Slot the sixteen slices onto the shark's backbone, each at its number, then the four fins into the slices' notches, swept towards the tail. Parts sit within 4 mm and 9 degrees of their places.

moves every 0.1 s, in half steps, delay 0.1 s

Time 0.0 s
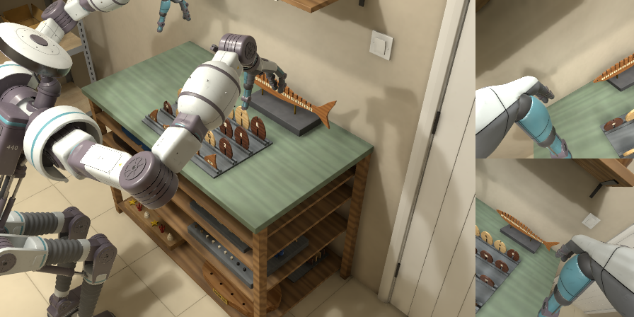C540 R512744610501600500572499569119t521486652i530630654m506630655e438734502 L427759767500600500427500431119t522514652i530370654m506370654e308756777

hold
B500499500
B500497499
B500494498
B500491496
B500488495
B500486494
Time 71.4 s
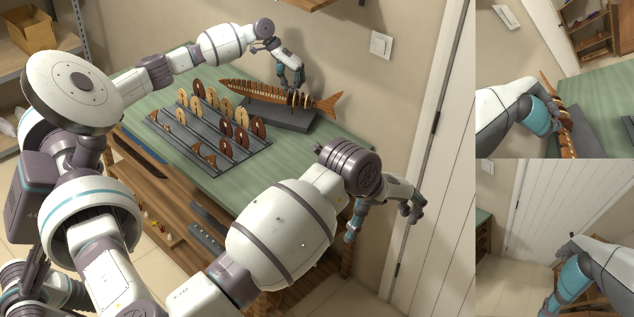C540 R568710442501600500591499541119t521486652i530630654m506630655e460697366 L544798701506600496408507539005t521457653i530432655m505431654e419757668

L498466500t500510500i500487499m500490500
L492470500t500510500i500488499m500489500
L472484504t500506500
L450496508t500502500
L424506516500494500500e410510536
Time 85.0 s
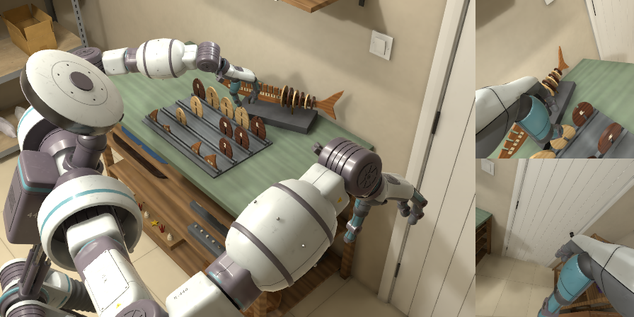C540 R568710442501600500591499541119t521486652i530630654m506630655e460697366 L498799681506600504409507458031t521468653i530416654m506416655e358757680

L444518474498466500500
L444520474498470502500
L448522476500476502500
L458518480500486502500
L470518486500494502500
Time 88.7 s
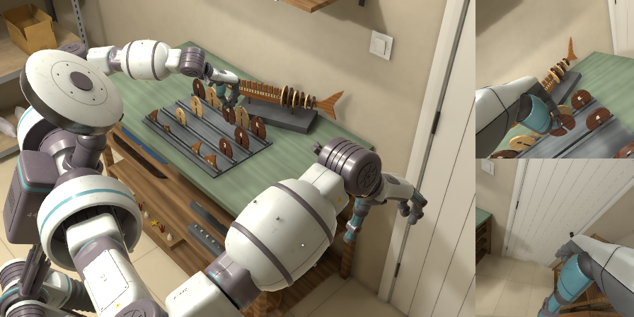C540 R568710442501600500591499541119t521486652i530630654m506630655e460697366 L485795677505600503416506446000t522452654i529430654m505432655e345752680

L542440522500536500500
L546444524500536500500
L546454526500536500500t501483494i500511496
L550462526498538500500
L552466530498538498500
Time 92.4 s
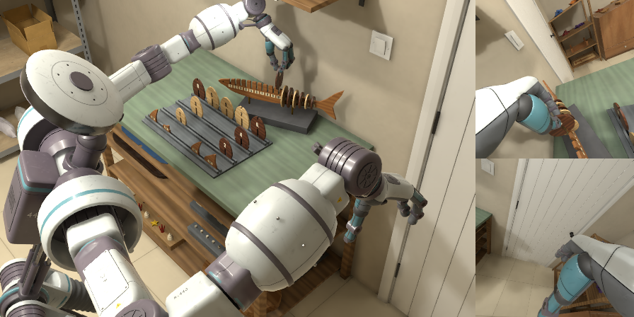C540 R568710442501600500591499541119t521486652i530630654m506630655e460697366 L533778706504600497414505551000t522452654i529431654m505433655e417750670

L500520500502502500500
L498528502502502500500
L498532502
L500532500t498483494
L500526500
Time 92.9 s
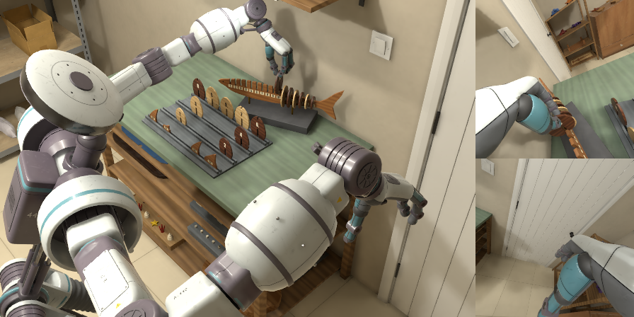C540 R568710442501600500591499541119t521486652i530630654m506630655e460697366 L533784707503600497415504553000t522452654i529431654m505433655e418752669

L500522500
L500522500
L500524500e496504502
L500522500
L500522500
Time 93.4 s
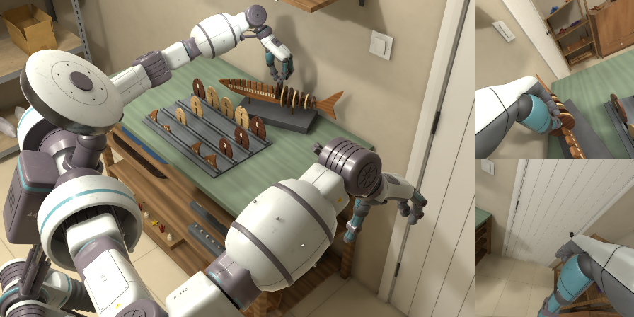C540 R568710442501600500591499541119t521486652i530630654m506630655e460697366 L533791707503600497415504553000t521452654i529431654m505433655e417755669

L500522500
L500520500
L500514500
L500508500
hold
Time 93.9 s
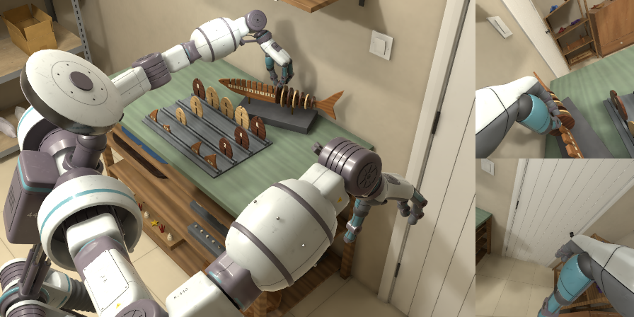C540 R568710442501600500591499541119t521486652i530630654m506630655e460697366 L533795707503600497415504553000t521452654i529431654m505433655e416757669

hold
L500502500t498488496i500508497m501507496
Lt499496499i500503499m501502499
Lt500501500i500499500m500499500
hold
Li500499500m500499500
L500496500t500500499i500499500m500499500
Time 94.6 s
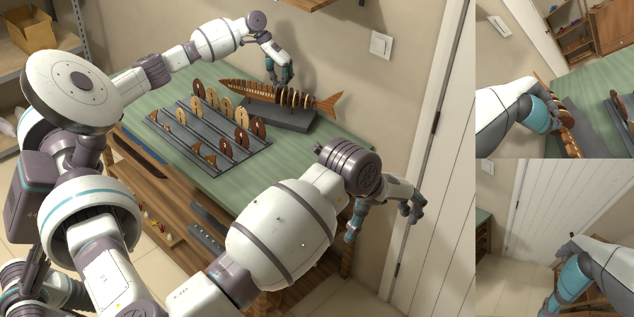C540 R568710442501600500591499541119t521486652i530630654m506630655e460697366 L533796707503600497415504553004t521454654i529429655m505431655e417757669

L500482500t500503500i500497500m500497500
L500470500t500507499i500493499m500492499
L498466498t500509500i500491500m500490500
L494470498t500510500i500489500m501489500
L480484496500494500500t500508500m501492500
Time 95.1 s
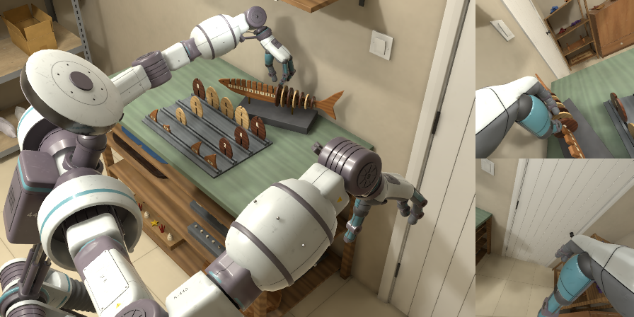C540 R568710442501600500591499541119t521486652i530630654m506630655e460697366 L533791706503600497415504553016t521460653i529423654m505424654e417755669

L466498492502486500500
L450510490504476500500i501500500
L444510490504468500500e386518534
L444512490504464498500e388506532
L450512490506462498500
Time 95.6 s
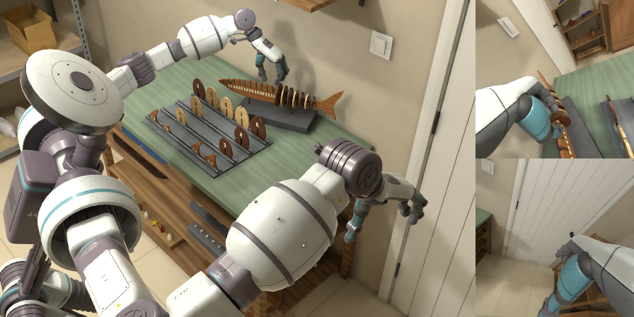C540 R568710442501600500591499541119t521486652i530630654m506630655e460697366 L524790705503600501408502538031t521468653i530416654m506416654e398759676

L456512490506462498500
L458512492504464500500
L458512494504464500500
L458512496506462500500
L460510498506462500500
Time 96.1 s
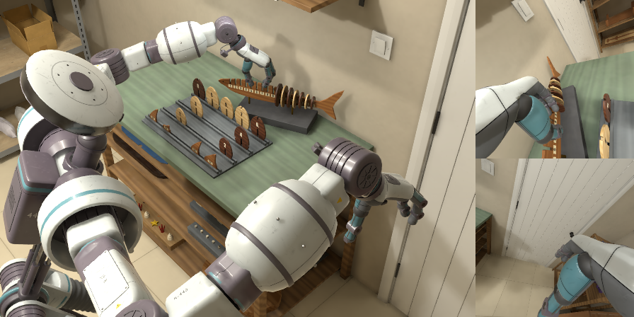C540 R568710442501600500591499541119t521486652i530630654m506630655e460697366 L512793702502600507400502505031t521468653i530416654m506416654e375758680

L462512496506464498500
L460514496506464498500
L460514498506462500500
L458514500506462502500
L458516502506462502500
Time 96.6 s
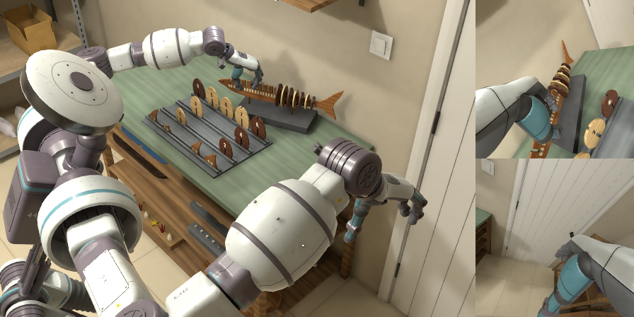C540 R568710442501600500591499541119t521486652i530630654m506630655e460697366 L501796702500599513404503472031t521468653i530416654m506416654e362756681

L456518502506464500500
L454520502506466500500
L454518502504468500500e472492498
L458518504504474500500e476492498
L464520504504482502500e478490500
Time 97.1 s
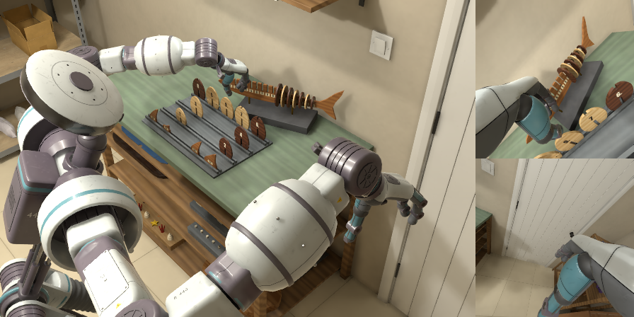C540 R568710442501600500591499541119t521486652i530630654m506630655e460697366 L489801702495599516418505443031t521468653i530416654m506416654e354755680

L472522502502490502500e482494500
L482516502e486500498
L494514500e494502498
hold
L500506500
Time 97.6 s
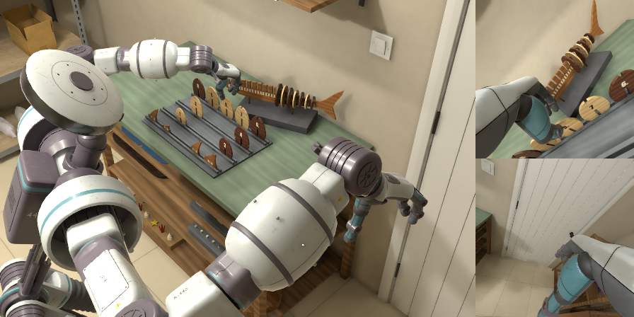C540 R568710442501600500591499541119t521486652i530630654m506630655e460697366 L482805703493598518424506436031t521468653i530416654m506416654e350754680

hold
hold
hold
L502504500t500496500i500503500m500503500
L502510502t500494500i500504500m500505500
L502518502i500504500m500505500
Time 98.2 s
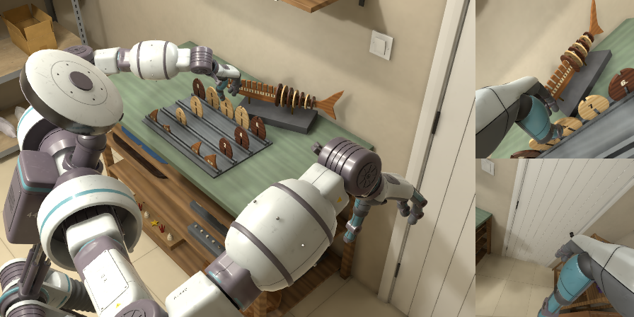C540 R568710442501600500591499541119t521486652i530630654m506630655e460697366 L482807703493598518424506436028t521466653i530418654m506417654e350754680

L502522502t500496500i500504500m500505500
L502524500t500496500i500504500m500505500
L500520500t500496500i500504500m500505500
L500514500t500496500i500504500m500505500
L500508500t500496500i500504500m500505500
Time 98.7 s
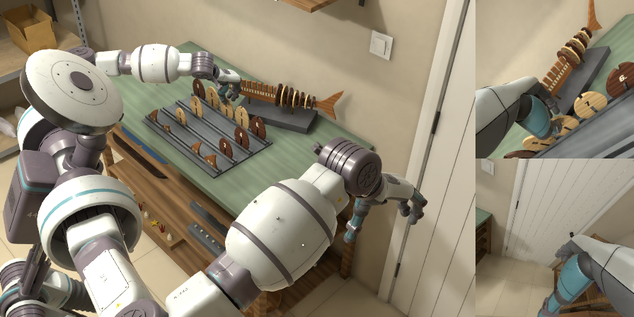C540 R568710442501600500591499541119t521486652i530630654m506630655e460697366 L483812703493598517424506436014t522459653i530424654m506425655e350756680

Lt500496500i500505500m500505500
Lt500496500i500505500m500505500
Lt500495500i500505500m500505500
Lt499500500i500505500m500501500
Li500505500
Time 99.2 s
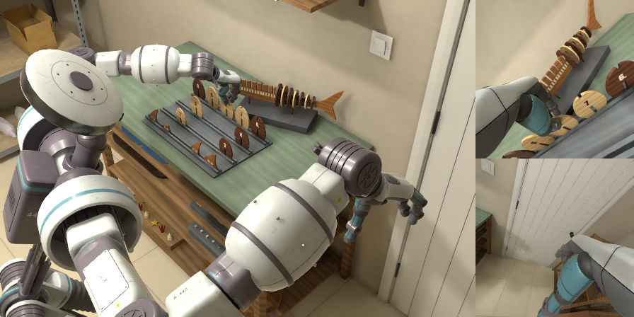C540 R568710442501600500591499541119t521486652i530630654m506630655e460697366 L483813703493598518424506436003t522455654i530431655m506431655e350756680

Lt500495498i499502499m500503498
L498500502t501487496i499504497m500505498
L498496502t502481494i499508496m500506497
L500486500t502482494i500509496
L502476498m501507497
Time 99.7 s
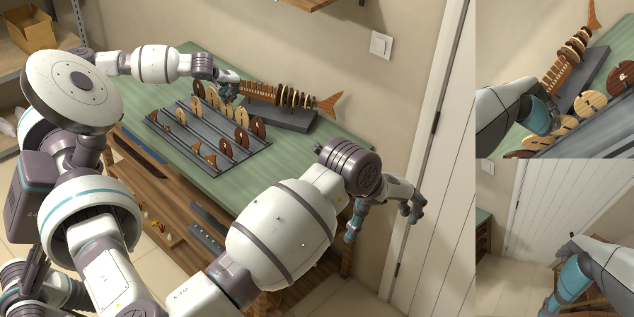C540 R568710442501600500591499541119t521486652i530630654m506630655e460697366 L483812704493598518424506436001t521453653i529432654m506432655e350756680

L500462498500502500500i500510496
L500448498500506500500
L500428496500516500500m500507497
L500414490500526500500
L502410482500532500500
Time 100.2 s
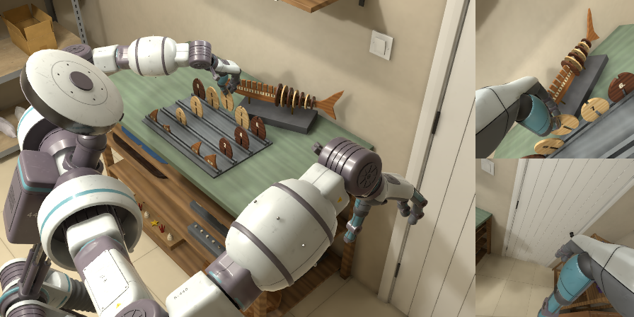C540 R568710442501600500591499541119t521486652i530630654m506630655e460697366 L483799703494598518419506442001t522453653i530432654m506432655e349753680

L506418476500536500500
L514430472498536500500
L524440470498536500500e508488502
L536452470498536500500e524494504
L544460472500536500500e536496506
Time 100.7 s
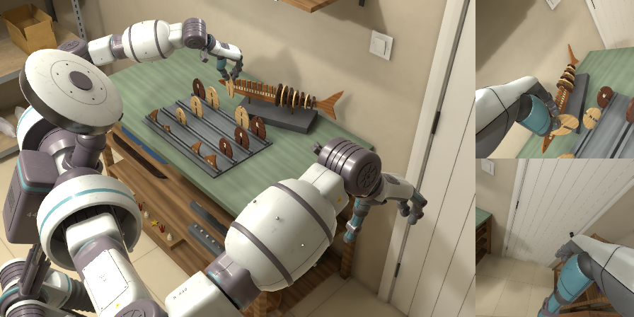C540 R568710442501600500591499541119t521486652i530630654m506630655e460697366 L487779696501598519404506471001t522453653i530432654m506432655e348749680

L552472478500538500500e552504506
L560472488500538500500e558510504
L564482498498536500500
L566490508498536500500
L568494518500536500500
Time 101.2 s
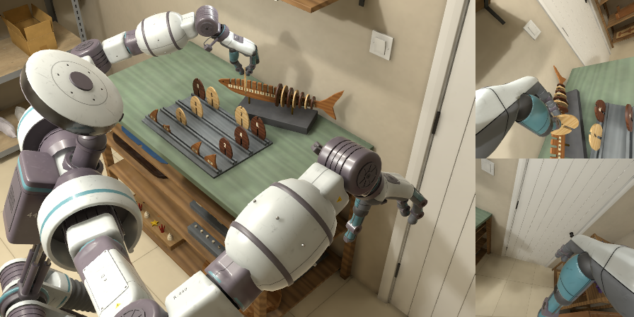C540 R568710442501600500591499541119t521486652i530630654m506630655e460697366 L502772692507598518400506504001t522453653i530432654m506432655e361750681

L568496526500536500500
L570500534500536500500
L568502542500534500500
L562506546502528498500
L552506544502522498500e576492486
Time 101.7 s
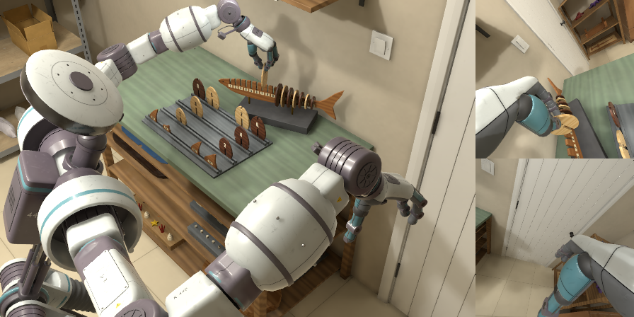C540 R568710442501600500591499541119t521486652i530630654m506630655e460697366 L520772701512598514407506536001t522453653i530432654m506432655e385754680

L538510536502512500500
L524510526502504500500
L510514514
L502512506
hold
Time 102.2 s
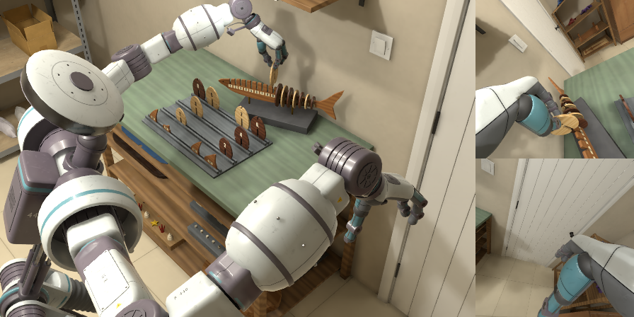C540 R568710442501600500591499541119t521486652i530630654m506630655e460697366 L528775708513598514410506543001t522453653i530432654m506432655e398753677

L500504500
hold
hold
hold
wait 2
L498502498500504500500
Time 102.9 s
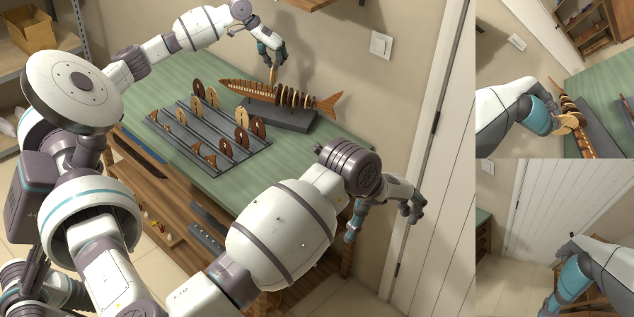C540 R568710442501600500591499541119t521486652i530630654m506630655e460697366 L528776708513598514410506543001t522453653i530432654m506432655e398753677

L498502498502504500500
L498504498504504500500
L498504498504504498500
L498512498
L498522498502502500500
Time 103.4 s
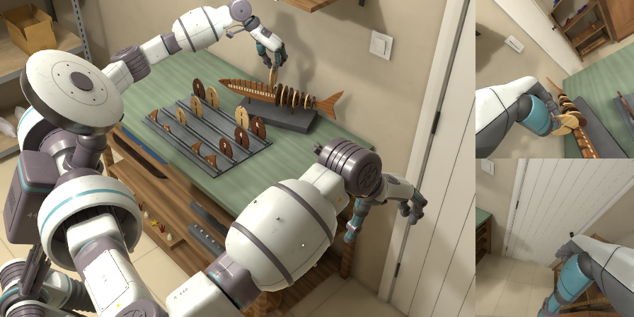C540 R568710442501600500591499541119t521486652i530630654m506630655e460697366 L527777707515598516412506546001t522453653i530432654m506432655e397754677

L500530500
L500534500
L500532500
L500526500
L500520500
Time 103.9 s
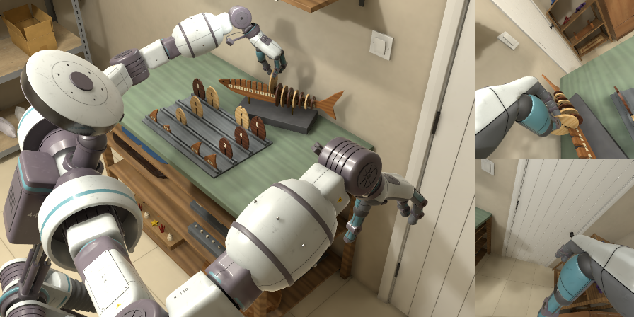C540 R568710442501600500591499541119t521486652i530630654m506630655e460697366 L527784707514598517412505547001t522453653i530432654m506432655e396757677

L500522498
L500522498
L500522500
L500520500
L500522500
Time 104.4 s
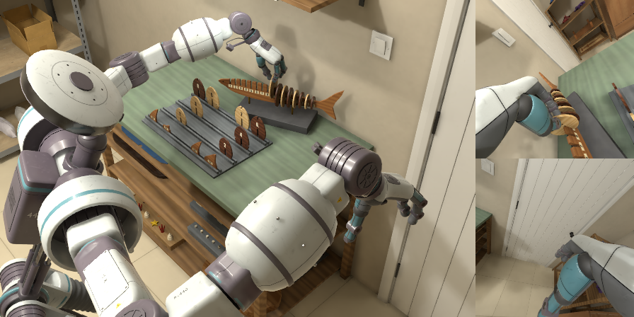C540 R568710442501600500591499541119t521486652i530630654m506630655e460697366 L527790707514598517412505547001t522453653i530432654m506432655e395760677

L500522500
L500520500
L500516500e496502500
L500512500e498496502
L500508500
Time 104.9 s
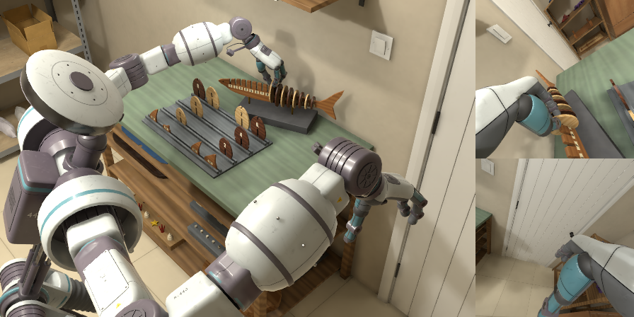C540 R568710442501600500591499541119t521486652i530630654m506630655e460697366 L527795707515598516412505547001t522453653i530432654m506432655e394762676

hold
hold
hold
Lt501492497i500505498m500504498
L500500500t499500500i500501500m500501500
L500502500t500501500i500499500m500499500
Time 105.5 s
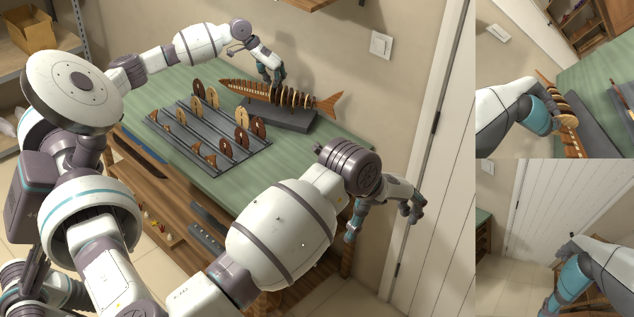C540 R568710442501600500591499541119t521486652i530630654m506630655e460697366 L527796707515598517412505547001t522454653i530432654m506432655e394761677

hold
L500498500t500500499i500499500m500499500
L500494500t500501500i500499500m500498500
L500484500t500504500i500495500m500494500
L500474500t500509500i500491500m500490500
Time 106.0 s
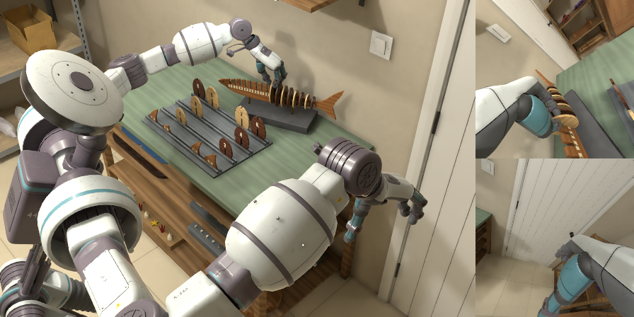C540 R568710442501600500591499541119t521486652i530630654m506630655e460697366 L527796707514598516412505547006t521456653i530430654m506430655e394761677

L498466500t500511500i500488500m500488500
L494468504m500491500
L478480514500496500500
L460492526500490500500
L438498538498480500500
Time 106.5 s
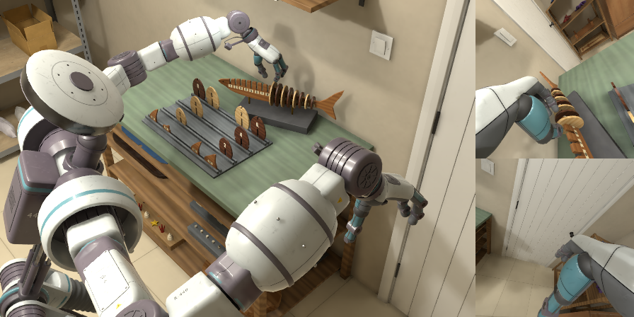C540 R568710442501600500591499541119t521486652i530630654m506630655e460697366 L524789709514598517411505545030t521467653i530417654m506417655e393759677

L422500544498470500500
L418504542500466498500i500499500
L424506536500464498500e410484512
L430508532498464500500
L434510530498462500500
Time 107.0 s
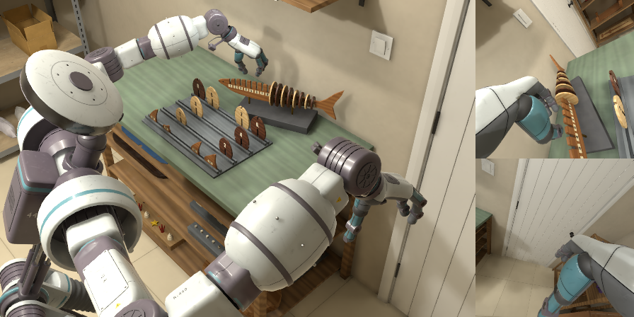C540 R568710442501600500591499541119t521486652i530630654m506630655e460697366 L505789720510598520402506518031t521468653i530416654m506417655e372757681

L436512528498462500500
L438510528500464500500
L438512526500464500500
L438514524500464500500
L436516524500462500500
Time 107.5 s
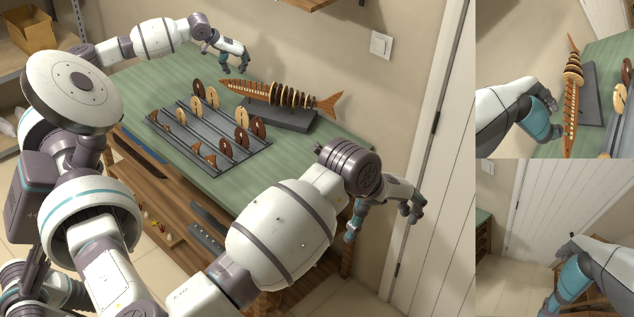C540 R568710442501600500591499541119t521486652i530630654m506630655e460697366 L488792727503598521401506484031t521468653i530416654m506417655e354753681

L436516526500462500500
L434518526498464500500
L430520526498464500500
L426522526500464500500
L424522526500466500500
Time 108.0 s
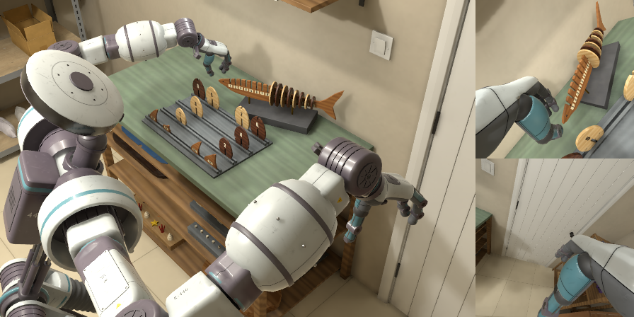C540 R568710442501600500591499541119t521486652i530630654m506630655e460697366 L470797733496598519412506452031t521468653i530416654m506416655e340749679

L426522522500472500500
L434522520500478500500
L452522514500486500500
L468520510
L482518506
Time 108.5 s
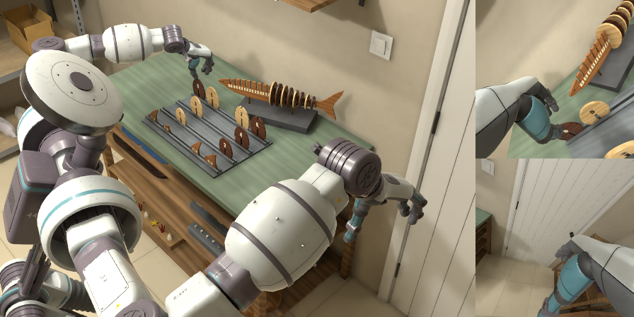C540 R568710442501600500591499541119t521486652i530630654m506630655e460697366 L453803738493598518424507436031t521468653i530416654m506416655e328743676

L494516502
hold
hold
L500500500
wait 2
L500504500t500497500i500503500m500504500
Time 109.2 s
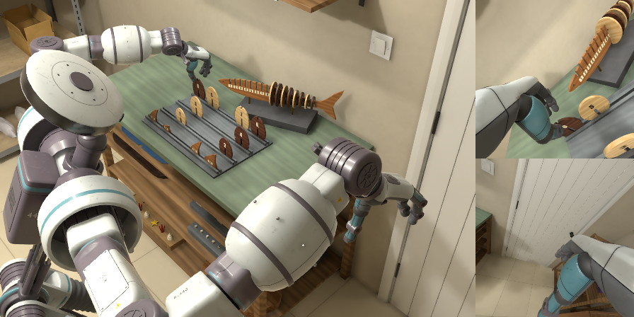C540 R568710442501600500591499541119t521486652i530630654m506630655e460697366 L452806739493598518424506436031t521468653i530416654m506416655e327742675

L502510502t500495500i500504500m500506500
L502518502
L500522502t500496500i500504500m500506499
L500524502t500496500i500504500m500506499
L500520502t500496500i500504500m500505500
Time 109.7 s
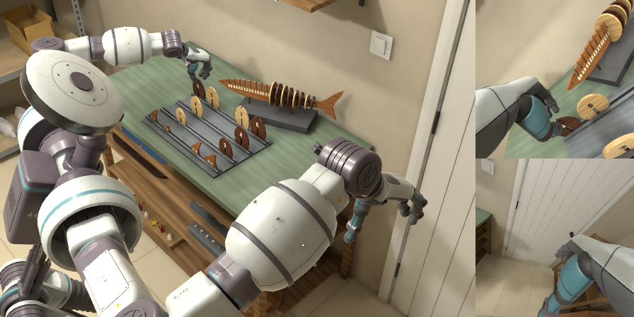C540 R568710442501600500591499541119t521486652i530630654m506630655e460697366 L452809739493598518424506436020t522463653i530420654m506423655e327743676

L500514500t500496500i500504500m500504500
L500508500t500496500i500504500m500504500
Lt500496500i500504500m500505500
Lt500496500i500505500m500505500
Lt500496500i500505500m500505500
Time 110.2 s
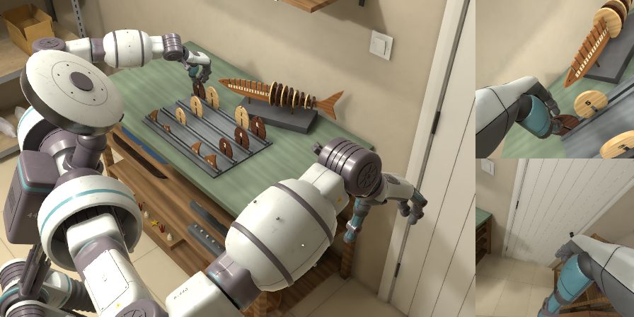C540 R568710442501600500591499541119t521486652i530630654m506630655e460697366 L452812739493598518424506436008t522457653i530427654m506430654e327744676

Lt500501500i500505500m501500500
Li500505500m500499500
Lt500498499i500502500m500502499
L500500500t500490498i499503499m500504499
L500496500t501484496i499506497m500506498
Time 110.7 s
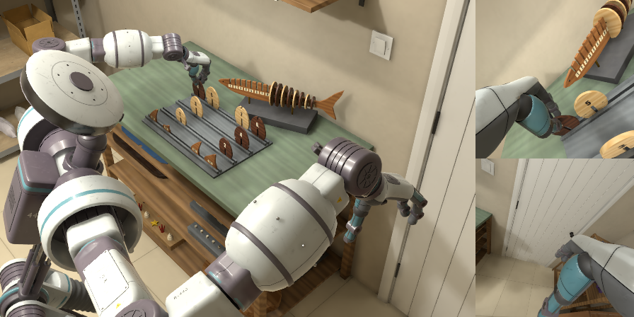C540 R568710442501600500591499541119t521486652i530630654m506630655e460697366 L452812739493598518424506436004t522457653i530433655m506432655e327744676

L500486500t502481494i499509496m501507497
L500474500
L500458500498502500500i500510496m501508496
L500442498498504500500
L500420498500514500500t501484495
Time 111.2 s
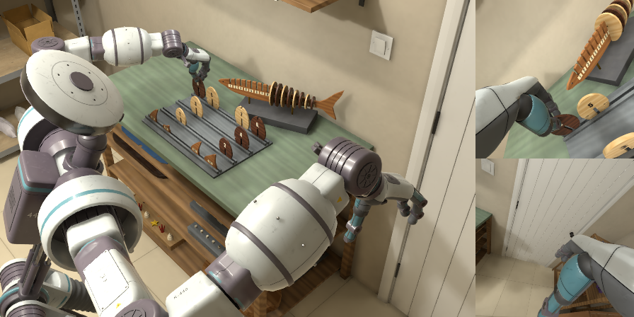C540 R568710442501600500591499541119t521486652i530630654m506630655e460697366 L452807739493598518423506436001t522453653i530432654m506433655e327743675

L504404494500524500500
L520400488500530500500
L542410478500534500500
L564430474500538500500
L574450472498538502500e560520518
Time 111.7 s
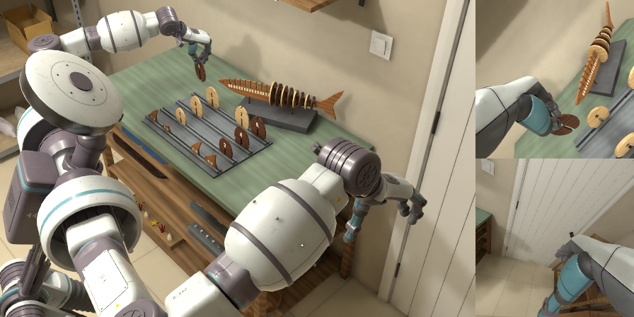C540 R567710442501600500591499541119t521486652i530630654m506630655e460697366 L456784737497598519411506454001t522454653i530433654m506433655e328741676

L578466470498538502500
L578470470500538500500
L578480470500538500500
L578482472500538500500
L582488470500538500500
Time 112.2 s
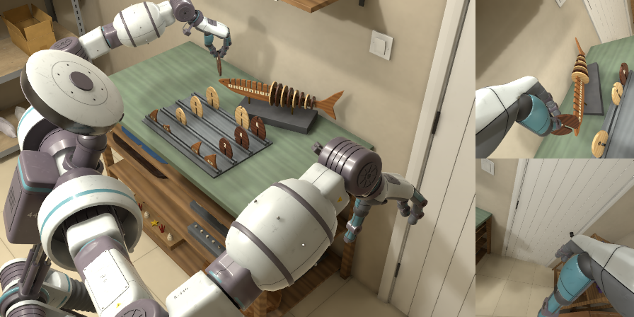C540 R568710442501600500591499541119t521486652i530630654m506630655e460697366 L476774729503598519401506487001t522454653i530433654m506433655e345747680

L584490470500538500500
L588494466500538500500
L592492464500538500500e600510498
L594496462500536500500e604506494
L594498462500534500500e608502490
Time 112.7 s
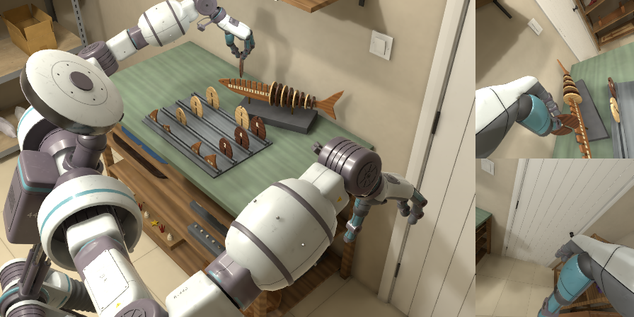C540 R568710442501600500591499541119t521486652i530630654m506630655e460697366 L499772720509598517403506522001t522454653i530432654m506433655e370752681

L586504464500526500500
L574504468500518500500
L552508476502510500500
L534512482502506498500
L516514490
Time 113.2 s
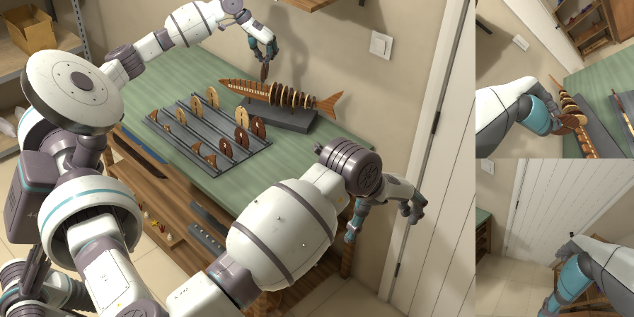C540 R568710442501600500591500541119t521486652i530630654m506630655e460697366 L520772712512598514410505543001t522454653i530432654m506433655e393753678

L506514496
L500510500
hold
hold
hold
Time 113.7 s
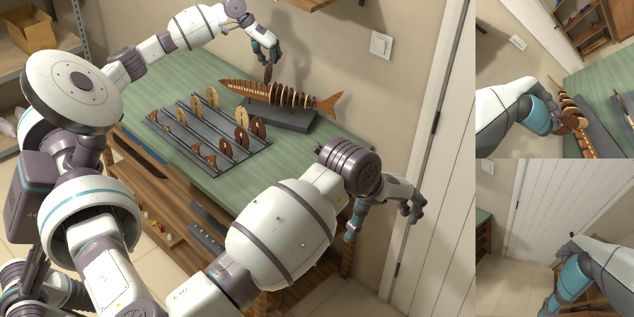C540 R568710442501600500591499541119t521486652i530630654m506630655e460697366 L522775710513598515410506544001t522454653i530432654m506433655e394755678

hold
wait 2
L500502500500502502500
L500502500500504502500
L500504500502506500500
L500508500
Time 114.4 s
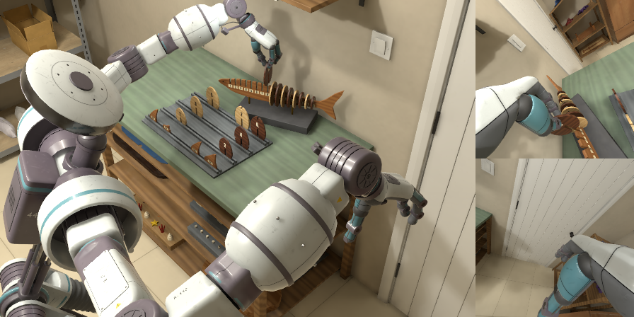C540 R568710442501600500591499541119t521486652i530630654m506630655e460697366 L522775710513598514411505545001t522454653i530432654m506433655e394755678

L498520500
L500532500500502500500
L500536500
L500532500
L500526500
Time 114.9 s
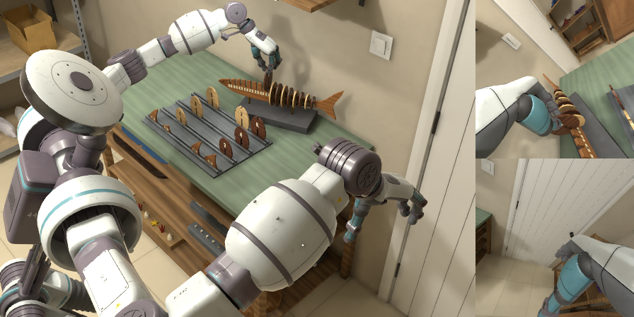C540 R568710442501600500591499541119t521486652i530630654m506630655e460697366 L522782710514598515412505547001t522454653i530433654m506433655e394757677

L500522500
L500522500
L500524500
L500524500
L500522500e492504500
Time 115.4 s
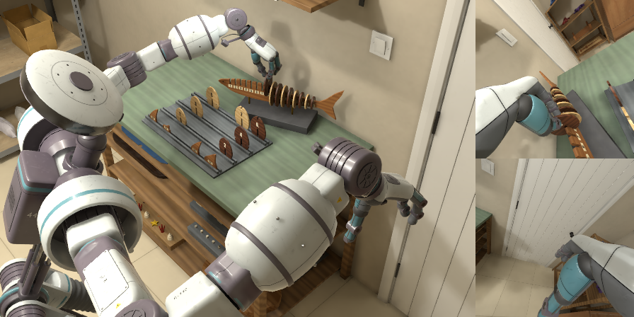C540 R568710442501600500591499541119t521486652i530630654m506630655e460697366 L522788710514598515412505547001t522454653i530432654m506433655e393760677

L500522500e492504500
L498522500e492506500
L498520500
L500514500
L502508500
